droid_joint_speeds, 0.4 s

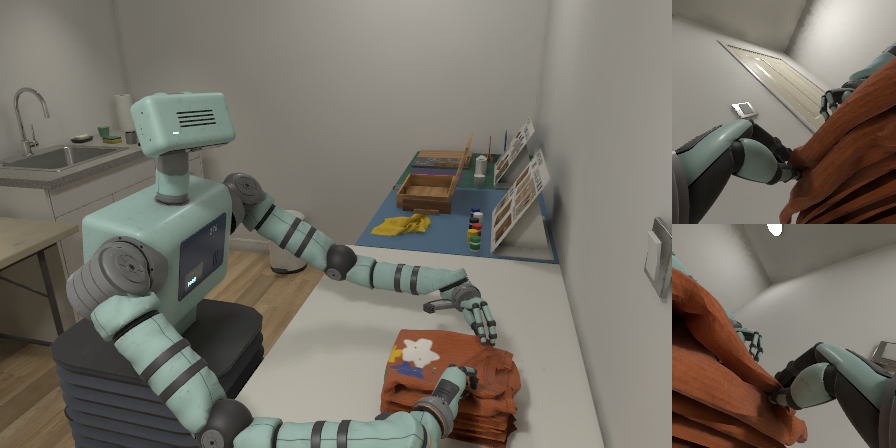R joints 50 17 1 61 121 -67 -62, 668 -89 99, 38 72 -58, 27 51 82, 0, tips 13 31 106, 20 42 106, 4 44 106. L joints 60 17 -4 44 129 -67 -70, 700 61 103, 36 -73 -58, -26 52 -82, 0, tips 13 -30 106, 20 -43 106, 3 -42 107. Torso joints 196. Base. Camera 662 -855 690, -26 90 -35, 96 27 -3

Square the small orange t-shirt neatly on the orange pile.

[0.00, 0.01, -0.01, 0.03, -0.01, 0.01, 0.04, 1.00, 0.000, 0.000, 0.000, 0.000, 0.000, 0.000, 0.000, 0.000, 0.000, 0.00, 0.01, -0.01, 0.03, -0.01, 0.01, 0.03, 1.00, 0.000, 0.000, 0.000, 0.000, 0.000, 0.000, 0.000, 0.000, 0.000, 0.000, 0.000, 0.000, 0.000]
